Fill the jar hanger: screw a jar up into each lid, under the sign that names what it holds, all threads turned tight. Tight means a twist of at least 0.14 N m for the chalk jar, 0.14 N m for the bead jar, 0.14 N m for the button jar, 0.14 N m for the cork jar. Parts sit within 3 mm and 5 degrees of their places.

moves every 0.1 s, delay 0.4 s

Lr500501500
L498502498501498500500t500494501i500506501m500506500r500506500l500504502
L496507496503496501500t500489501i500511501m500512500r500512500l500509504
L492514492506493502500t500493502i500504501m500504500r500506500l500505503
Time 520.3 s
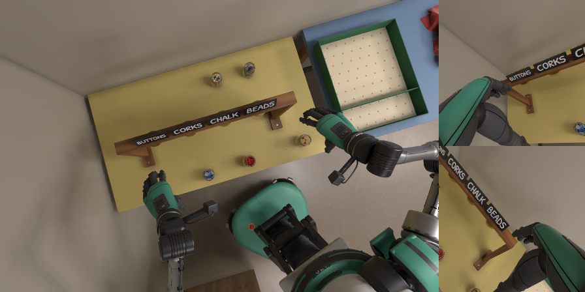C586 R569689272500600500441500581096t515488623i521606624m504606625r487607622l472604602e658680255 L465686232500600499559500419096t515512623i521394624m504394625r487393622l472396602e473689144

L488521488509489502500t500483502i500508501m500505500r500505500l500504502
R500499499 L483529483513484502500t500497500i500503500m500503500
L480537480515481503500t500492500i500505500
L478541478517481503500t500507498i500498499r500501500l500498499
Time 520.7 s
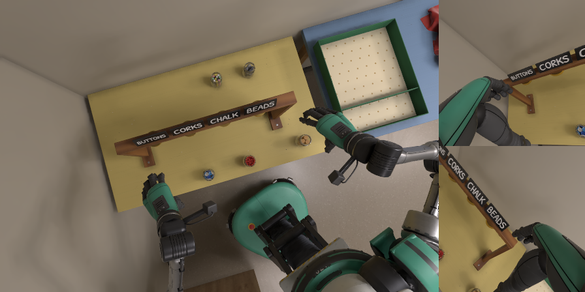C586 R569689272500600500441500581096t515488623i521606624m504606625r487607622l472604602e658680255 L464688231499600502562503422086t515504624i521403626m504402625r488402622l472402605e473690143

L477543477519481503500t500500499i500501500m500502500l501500500
L475542476520482503500t500505499i500499500m500501500l501501501
L472542476521484502500e510499447
L468540476522486501500m500499500l500501500
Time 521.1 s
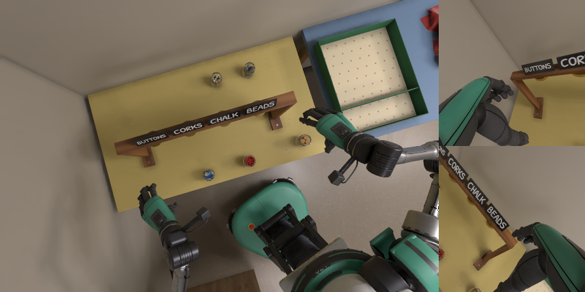C586 R569689272500600500441500581096t515488623i521606624m504606625r487607622l472604602e658680255 L456702224492597521578519441074t515496625i521407626m504405625r488404622l472404606e472699127

L464537476522487499500t500501500
L461533476522488497500
L457530476522490496500
L459525478520491495500
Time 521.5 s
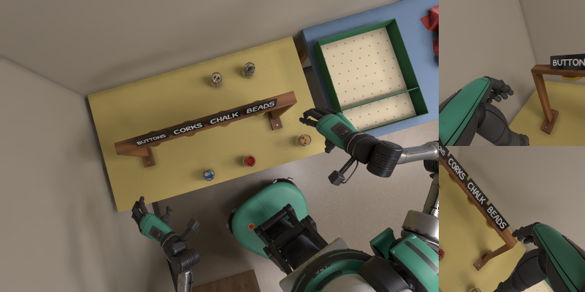C586 R569689272500600500441500581096t515488623i521606624m504606625r487607622l472604602e658680255 L444719215481586546589536471079t515500624i521406626m504406625r488405622l473406607e475703103

L463520481516493493500
L472515485512495494500e503503497
L481511490508496496500
L490506494504498497500
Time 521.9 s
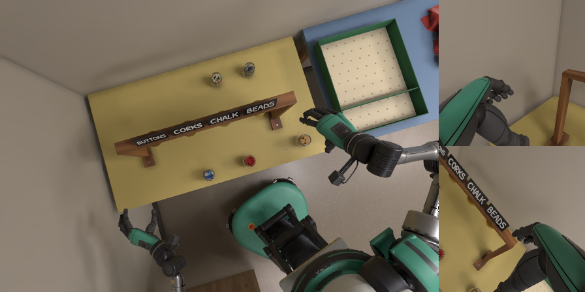C586 R569689272500600500441500581096t515488623i521606624m504606625r487607622l472604602e658680255 L426733206475569568593537497080t515501624i521406626m504405625r488405622l473408608e479700090

hold
hold
hold
hold
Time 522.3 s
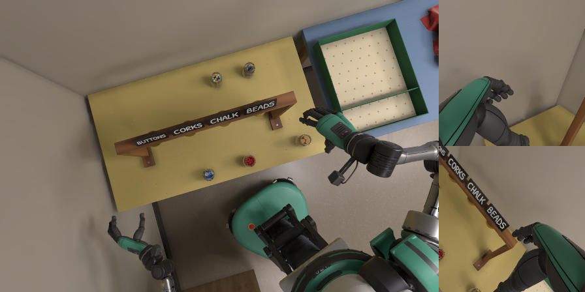C586 R569688272500600500441500581096t515488623i521606624m504606625r487607622l472604602e659680255 L416738201475559577595529509080t515501624i521406626m504405625r488405622l473408608e481702088

R500500500 L500501500
R500504500e499506501 L500505501e503513500
R500511500e498514502 L500511501e505527500
R500519501e497523503 L500519500e507538500
R499524501e497527503 L500524500e509545501
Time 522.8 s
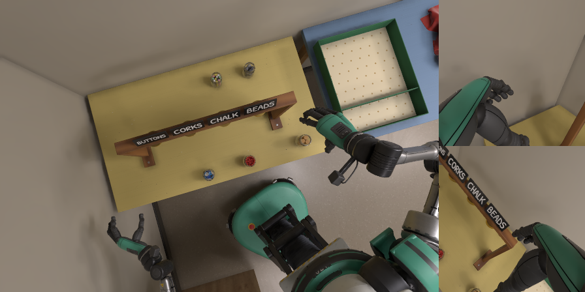C586 R569689272500600500441500581096t515488623i521606624m504606625r487607622l472604602e659680255 L415738201476559577596528509080t515501624i521406626m504405625r488405622l473408608e481702088

R499528501e499528503 L500528500e512551503
R500528500e499528503 L500529500e513551505
R500523500499500500500e498525503 L500524500e511544505
R500519500e497522504 L500518500e507535504
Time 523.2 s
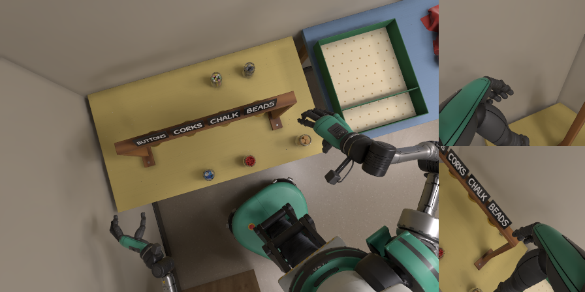C586 R569695272500600500441500581096t515488623i521606624m504606625r487607622l472604602e658686255 L415745201476560577596527509080t515501624i521406626m504405625r488405622l473408608e483712088

R500518500e497522504 L500519500e507534504
R500519499e498522504 L500520500e508536505
R500521500e499522504 L500521500e509538506
R500521500e498524504 L500521500e509539507
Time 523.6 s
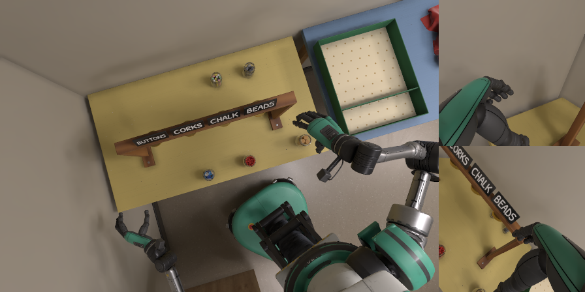C586 R568706272500600499441501581096t515488623i521606624m504606625r487607622l472604602e658697257 L415756201476560577596528509080t515501624i521406626m504405625r488405622l473408608e488732090

R501520500e497525505 L501521500e510540508
R501520499e497525505 L501520500e512542510
R501518499e496524506 L500518500e513542512
R501512499501500500500e494521506 L500511500e511538512
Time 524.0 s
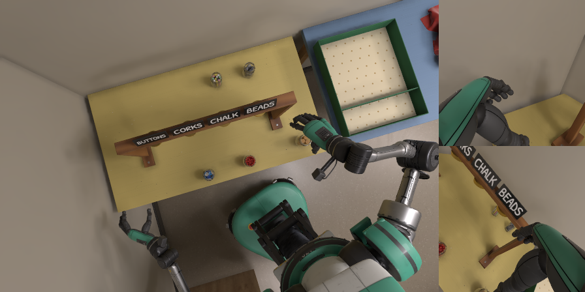C586 R568715272500600499441501581096t515488623i521606624m504606625r487607622l472604602e657707258 L415765201476560577596528509080t515501624i521406626m504405625r488405622l473408608e491748092

Re496512504 Le511529512
R500500499
hold
hold
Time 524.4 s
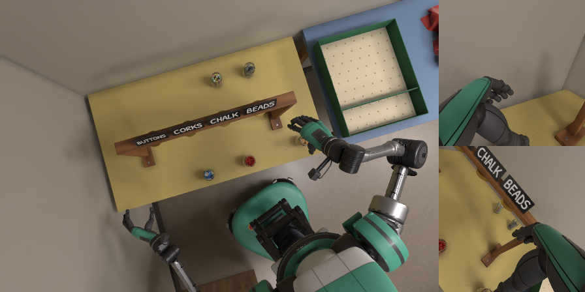C586 R569723272500600499441501581096t515488623i521606624m504606625r487607622l472604602e656718260 L415774201476559577596528509080t515501624i521406626m504405625r488405622l473408608e496765095

hold
L500501500
B500500496
B500498487
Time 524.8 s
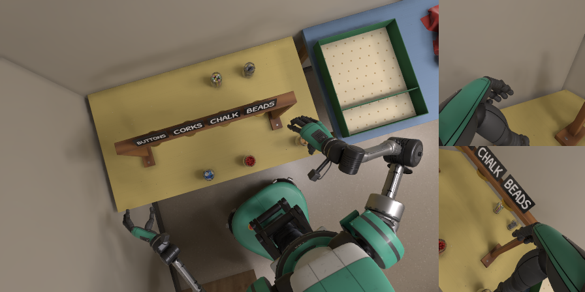C586 R569723272500600500441500581096t515488623i521606624m504606625r487607622l472604602e655721262 L415773201476559577596528509080t515501624i521406626m504405625r488405622l473408608e498772099

B500497475
B500495464
B500494453
R501500500 B500492444
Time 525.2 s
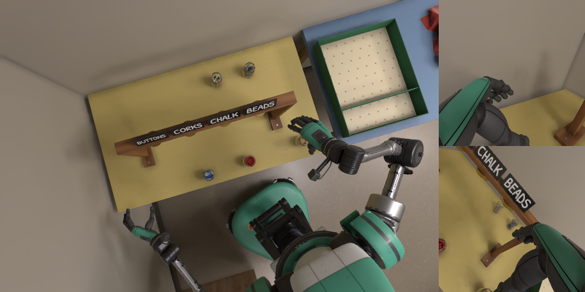C586 R569724272500600500442500581096t515488623i521606624m504606625r487607622l472604602e655721261 L416774202476559577596528508080t515501624i521406626m504405625r488405622l473408608e498772099

R501500500 B500492436
B500491430
B500491425
B500490422
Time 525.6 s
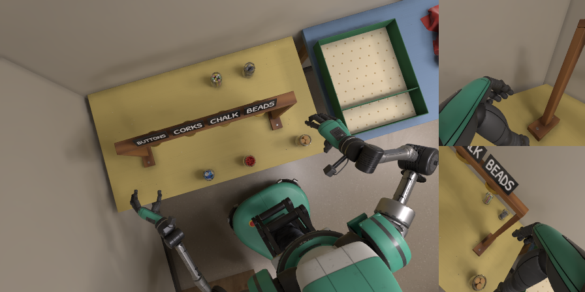C586 R586724275500600500452500588096t515488623i521606624m504606625r487607622l472604602e667721255 L425774224486559579596528497080t515501624i521406626m504405625r488405622l473408608e495772109

B499490421
B499490422
B500490424
B500491429
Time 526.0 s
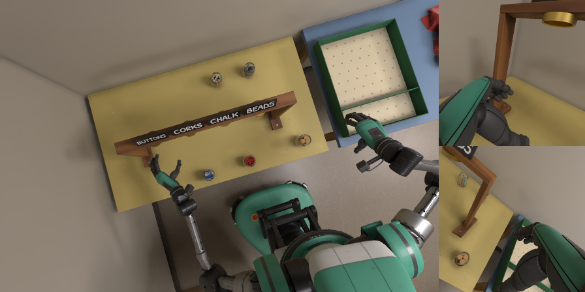C586 R616724275500600500471500596096t515488623i521606624m504606625r487607622l472604602e690721239 L447774259503559580593528476080t515501624i521406626m504405625r488405622l473408608e492772132

B500492435
B500493443
B500494453
B500495464
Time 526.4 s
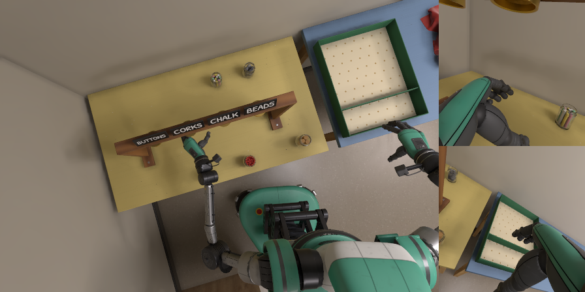C586 R648724268500600500494500600096t515488623i521606624m504606625r487607622l472604602e712721216 L480773291521559578585528456080t515501624i521406626m504405625r488405622l473408608e494772157

B500497474
B500498486
hold
hold
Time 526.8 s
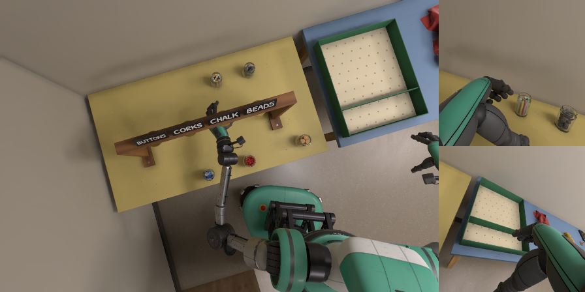C586 R668724259500600500510500599096t515488623i521606624m504606625r487607622l472604602e724721195 L506774308533559573577528443080t515501624i521406626m504405625r488405622l473408608e499772175

hold
hold
hold
L496503503502499498500
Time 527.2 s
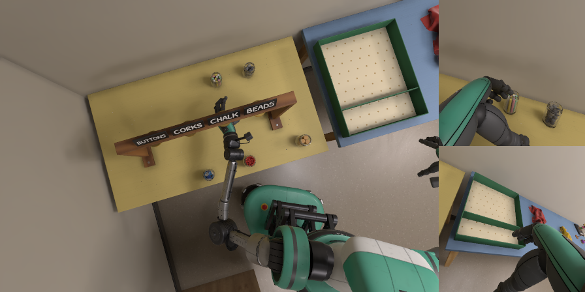C586 R672724256500600500514500599096t515488623i521606624m504606625r487607622l472604602e727721189 L513774312536559572575528440080t515501624i521406626m504405625r488405622l473408608e502772180

L490508508503497494500
L482514514506495490500
L475520520509493486500
L468527524511491482500
L464531526512490480500
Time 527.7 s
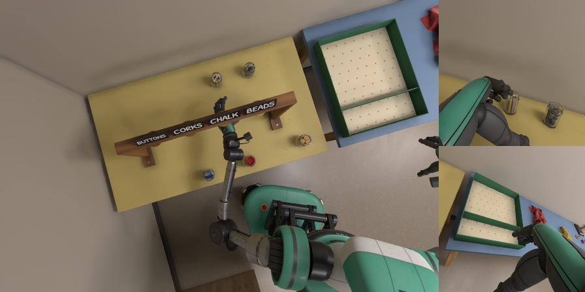C586 R672724256500600500514500599096t515488623i521606624m504606625r487607622l472604602e727721189 L512774312536558573576528441080t515501624i521406626m504405625r488405622l473408608e502773180

L466530524511491481500
L471525520510492484500
L479518514507493488500
L487512508505495492500
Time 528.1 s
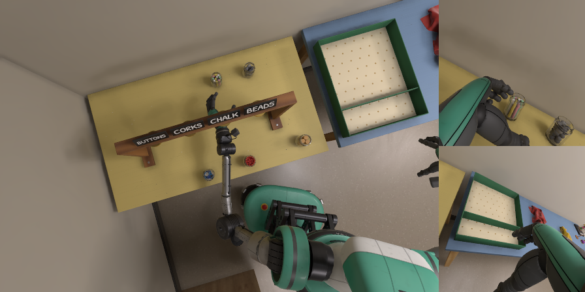C586 R672724256500600500514500599096t515488623i521606624m504606625r487607622l472604602e727721189 L502782321539542582585518451080t515501624i521406626m504405625r488405622l473408608e510779186

L493505503
hold
hold
hold
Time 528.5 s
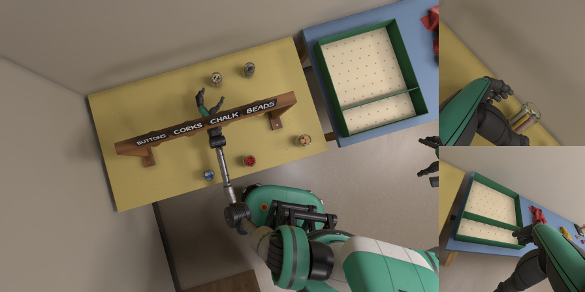C586 R672724256500600500514500599096t515488623i521606624m504606625r487607622l472604602e727721189 L490792330537521591592502462080t515501624i521406626m504405625r488405622l473408608e517780196

L502501506t500497500i500501500m500503500r500503500l499501501
L505503513t500495500i500503500m500505500r500505500
L508506520m500505500r500505500
L510508525t500496500i500503500m500504500r500504500
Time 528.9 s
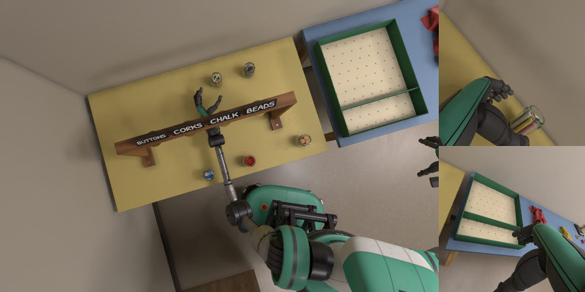C586 R672724256500600500514500599096t515488623i521606624m504606625r487607622l472604602e727721189 L488793331535517592593500464080t515501624i521406626m504405625r488405622l473408608e519780198

L510508527t500498500i500503500m500502500r500502500
L509507525t500497500i500500499
L508506520t500492500i500502500m500502500
L506505515t500497500i500503500m500503500r500503500l500503501
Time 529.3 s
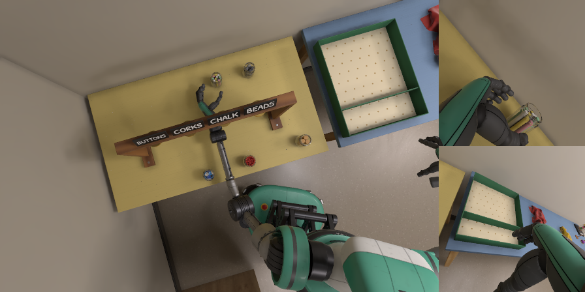C586 R672724256500600500514500599096t515488623i521606624m504606625r487607622l472604602e727721189 L490795337535517592593501464072t515496624i521409626m504410625r488410622l472409609e521779203

L504503510t500494500i500509500m500508500r500508500l500508501
L503501506i500511500m500510500r500511500l500511500
L502501503t500496500i500505500m500505500r500505500l500504500
Lt500497500i500505500m500499500r500505500l500503499
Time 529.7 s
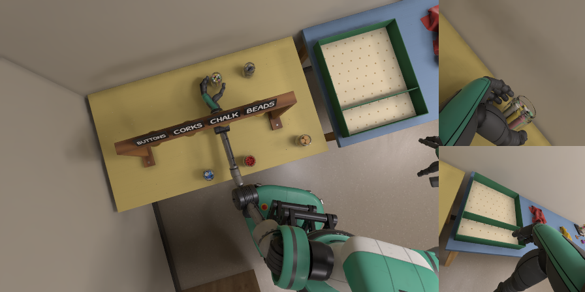C586 R672724256500600500514500599096t515488623i521606624m504606625r487607622l472604602e727721189 L494798347535517592593501464064t515491624i521411625m504413625r488411622l472409609e525773216

Lt500496500i500502500m500501500r500505500l500504500
Lt500486498i500507499m500505499
L499499500t501476496i500511498m500508498r500503500
L499496499t501474495i500512498r500503499
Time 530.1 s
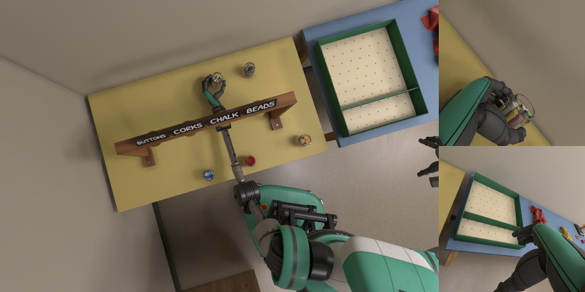C586 R672724256500600500514500599096t515488623i521606624m504606625r487607622l472604602e727721189 L495798350535517592593501464053t515488625i521420626m504420626r488421622l472418609e526771220

L499492498t501473495i500514498m500509499r500504499l500501500
L499485494500501499500l500503500
L499477489501502499500
L499471479501504500500t501473494
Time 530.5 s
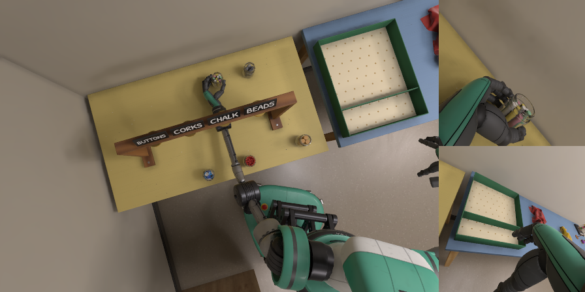C586 R672724256500600500514500599096t515488623i521606624m504606625r487607622l472604602e727721189 L495798350535518592593501464049t516486624i521422625m504421625r488422622l472423609e526771220

L499468470501505500500
L501467461502506500500
L503466456502507500500e464500449
L505467453501507500500
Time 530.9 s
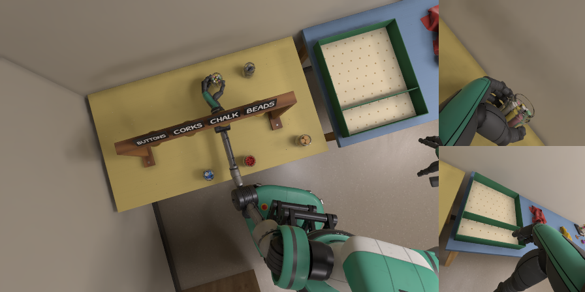C586 R672724257500600500514500599096t515488623i521606624m504606625r487607622l472604602e727721189 L495791346537517591593500462049t516485624i521422625m504421626r487422622l472426609e524774215

L507467453501506500500
L508467453501505501500
L509466454500505501500
L509466455500504500500
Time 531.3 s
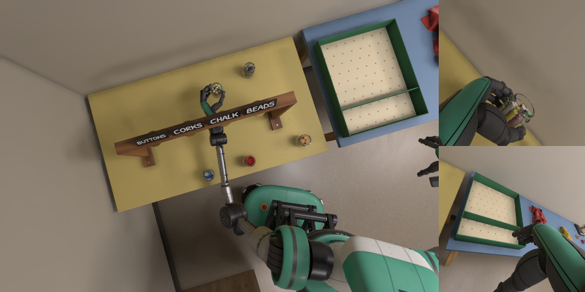C586 R672724256500600500514500599096t515488623i521606624m504606625r487607622l472604602e727721189 L495778329544516588589500455048t516485624i521422625m504421626r487422622l472426609e512777196

L508465457500504500500
L507468461500504500500e486480463
L506473468500503500500e488481469
L504481477500502500500
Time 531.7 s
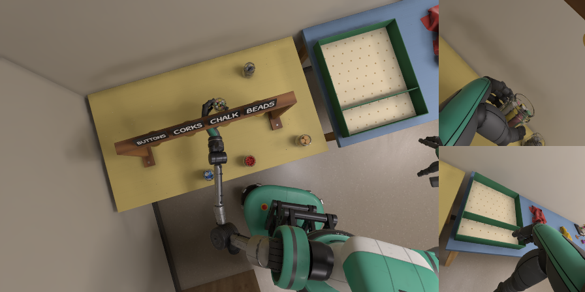C586 R672724256500600500514500599096t515488623i521606624m504606625r487607622l472604602e727721189 L499764309550517585586500449048t516485624i521422625m504421626r487422622l472426609e503774175

L502487485
L500492493
hold
Lt500474495i499515498m500509498
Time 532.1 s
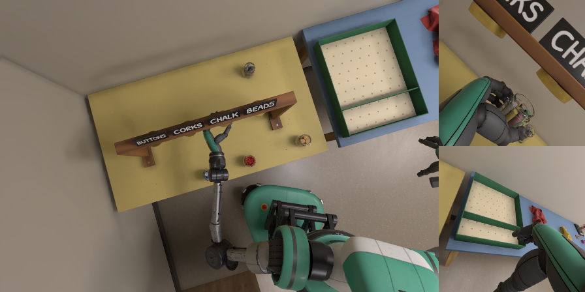C586 R672724256500600500514500599096t515488623i521606624m504606625r487607622l472604602e727721189 L502752293553517583584500446048t516485624i521422625m504421626r487422622l472426609e498767160

hold
L500499499
L500495499500498501500
L500490499499496501500
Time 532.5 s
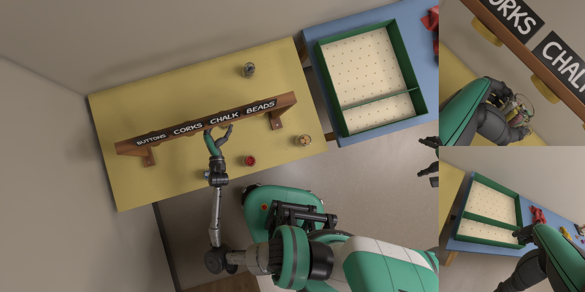C586 R672724256500600500514500599096t515488623i521606624m504606625r487607622l472604602e727721189 L502750291554517583584500445048t516485624i521422625m504421626r487422622l472426609e497765156

L501484499499493501500
L501481499499492501500
L501482499499494501500
L500485499499497501500
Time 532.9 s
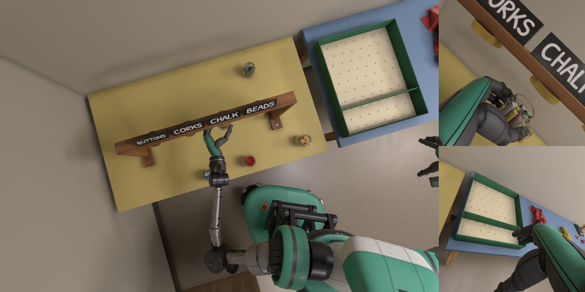C586 R672724256500600500514500599096t515488623i521606624m504606625r487607622l472604602e727721189 L502749290552518583585501447049t515486625i520422626m504421626r487422622l472426609e498766156

L500487500
L500488500
L500490500
L500494500500499500500
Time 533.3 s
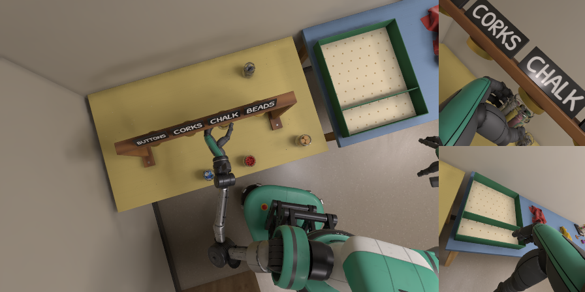C586 R672724256500600500514500599096t515488623i521606624m504606625r487607622l472604602e727721189 L502742290544520588589501455049t515486625i520422626m504421626r487422622l472426609e501770160

L501497499500495500500
L502499499500490500500
L503500499500484500500e518518516
L504501499500478500500
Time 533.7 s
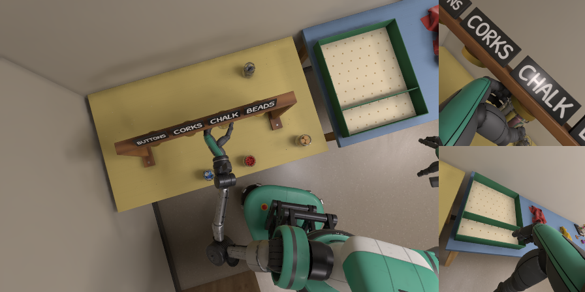C586 R672724256500600500514500599096t515488623i521606624m504606625r487607622l472604602e727721189 L502737290543521588590501456049t515486625i520422626m504421626r487423622l472426609e499769162

L504501499500476500500
L504502500500475500500e520515531
L504502500500475500500e517510533
L503502500499475500500e517507536
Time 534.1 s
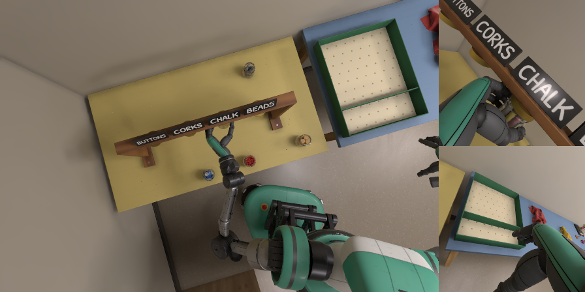C586 R672724256500600500514500599096t515488623i521606624m504606625r487607622l472604602e727721189 L502737290526521594596501473049t515486625i520422626m504422626r487423621l472426609e504774167

L503503501499476500500
L503503501499475500500
L503503501499475500500
L502503502499475500500t499473494i500514498m501508498
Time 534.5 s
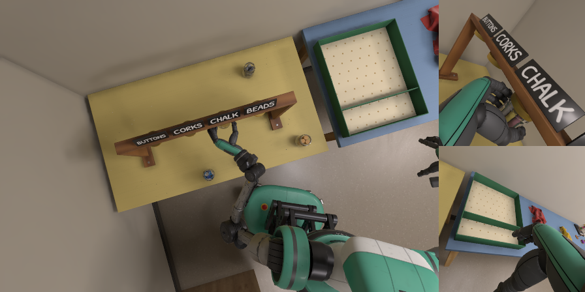C586 R672724256500600500514500599096t515488623i521606624m504606625r487607622l472604602e727721189 L502737290490520598600501509049t515486625i521422626m504422626r487423621l472426609e513781180

L502503502499475499500e529498536
L502503502499476499500e538499532
L501504502499481500500e536499523
L501505501499487500500e523498514
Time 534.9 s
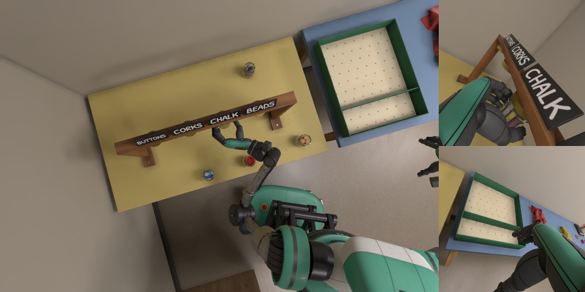C586 R672724256500600500514500599096t515488623i521606624m504606625r487607622l472604602e727721189 L502737290456519588590501545049t516486625i521422626m504422626r487423621l472426609e522782196

L499506500499493499500
hold
L498506500
hold
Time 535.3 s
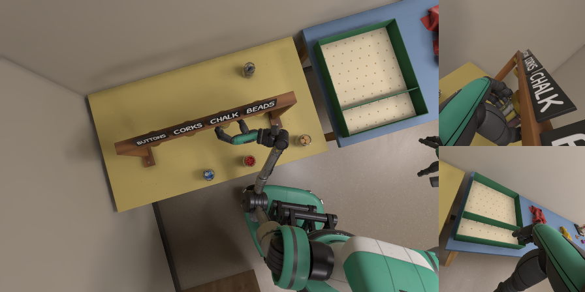C586 R672724256500600500514500599096t515488623i521606624m504606625r487607622l472604602e727721189 L503737290431519570572501570049t516486625i522423626m505422625r488423621l472426609e535781210

hold
L498506500499499499500t498486498i499507499m500504499r500502500
L499506501499498499500t499500500i500501500m500501500r500501500
L499506502499498499500t500501500i500499500m500499500r500499500l500499500
L499506502t499501500i500498500m500498500r500498500l500498500
L499505501499507500500t499501500i500498500m500497500r500497500l500497500
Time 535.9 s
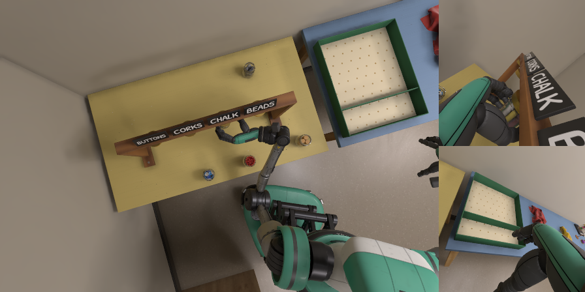C586 R672724256500600500514500599096t515488623i521606624m504606625r487607622l472604602e727721189 L503737290429519567569501573049t517486625i522423626m505422625r488423621l472426609e538780212

L497504500499516500500t499502500i500497500m500497500r500497500l500496500e496512477
L496502498500524500500t499507500i499491500m499492500r500491500l500488500e496516465
L496502497501529500500m499493500l500487499e490516456
L496502497501532500500t499504500i499495500m499496500e480511452
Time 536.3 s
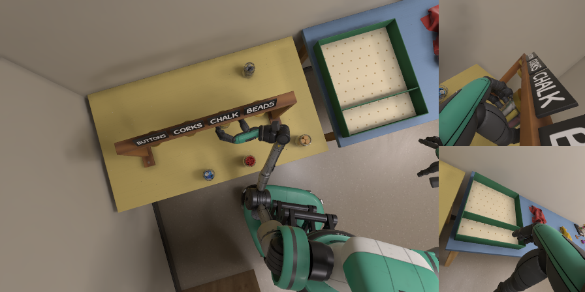C586 R672724256500600500514500599096t515488623i521606624m504606625r487607622l472604602e727721189 L503738290427520565567500574053t517488625i522421626m505420626r488422621l472425609e539780212

L496502498501532500500e473506452
L496502499501532500500e470500452
L495502499501532500500e467494453
L495501499501532500500e463487455
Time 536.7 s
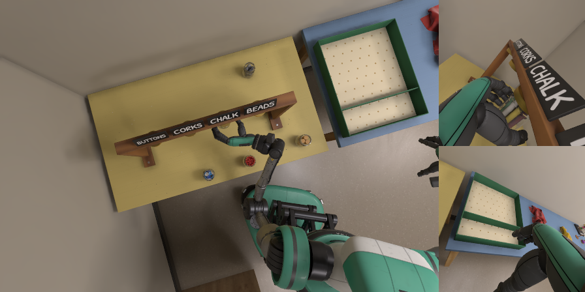C586 R672724256500600500514500599096t515488623i521606624m504606625r487607622l472604602e727721189 L502740291451520585587501549066t516494625i522412626m505413626r488414622l472413609e536786199

L495500499501532500500e458479458
L495499500501530500500e457472464
L495498500501526499500t500498500m500503500r500503500l500505501e458467471
L495498500500519499500t500493500i500506500m500508500r500509500l500508501
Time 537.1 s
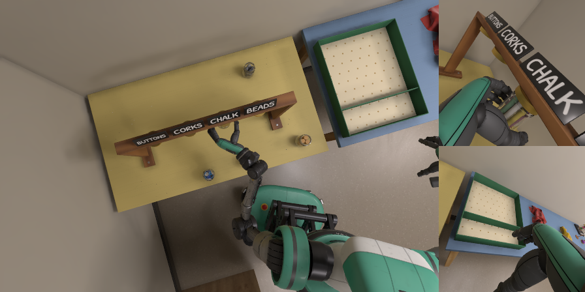C586 R672724256500600500514500599096t515488623i521606624m504606625r487607622l472604602e727721189 L502741291496519598600500504068t515495625i521412626m504412626r488412621l472410608e523786179

L497499501500512500500t500489500i500509500m500505500r500505500
Li500509500m500505500r500505500l500505500
L499500500500499500500t499497500i500503500m500501500r500499500
L500500499500497500500t499501500i500500499r500501500l500503500
